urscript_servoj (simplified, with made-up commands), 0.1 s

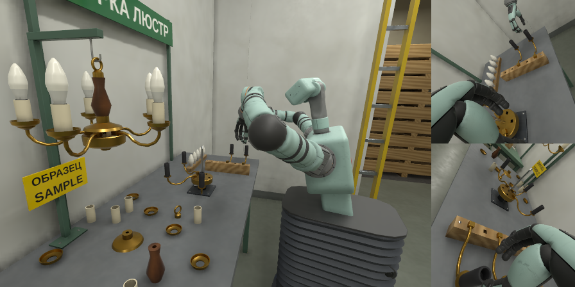R joints 85 93 -62 95 153 -81 -27, 519 -320 178, -1 0 -100, 34 94 0, 38, tips 13 14 104, 20 65 105, 6 65 105. L joints 125 97 -68 133 139 -80 48, 380 168 301, 0 0 -100, -71 70 0, 46, tips 13 -10 105, 20 -69 105, 5 -69 105. Torso joints 155. Base. Camera 80 1013 498, 44 -87 -24, -89 -45 2
right: servoj([1.4841, 1.6257, -1.0884, 1.6663, 2.6661, -1.4112, -0.4748])
right: rq_move(136)
right: set_thumb([0.013, 0.014, 0.104])
right: set_index([0.020, 0.065, 0.105])
right: set_middle([0.006, 0.065, 0.105])
left: servoj([2.1841, 1.6921, -1.1944, 2.3187, 2.4289, -1.3994, 0.8450])
left: rq_move(109)
left: set_thumb([0.013, -0.010, 0.105])
left: set_index([0.020, -0.069, 0.105])
left: set_middle([0.005, -0.069, 0.105])
set_torso([0.155])
set_base([0.000, 0.000, 0.0000])

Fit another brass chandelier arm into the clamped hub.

right: servoj([1.4797, 1.6347, -1.0869, 1.6696, 2.6715, -1.4099, -0.4816])
right: rq_move(135)
right: set_thumb([0.012, 0.014, 0.104])
right: set_index([0.020, 0.064, 0.105])
right: set_middle([0.006, 0.064, 0.105])
left: servoj([2.1913, 1.6866, -1.1919, 2.3228, 2.4296, -1.4031, 0.8576])
left: rq_move(108)
left: set_middle([0.005, -0.068, 0.105])
